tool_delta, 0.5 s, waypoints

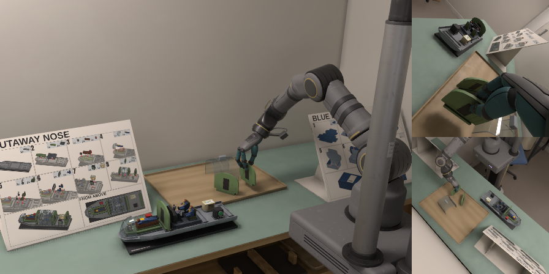R 153 622 1417, 0 100 0, -93 0 -38, 0, tips 13 32 104, 20 43 105, 3 46 105. Base. Camera 710, 1 34 94, 100 -2 0

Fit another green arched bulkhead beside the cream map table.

R512516461499500500500t503517493i497489495m501494497 B500500500
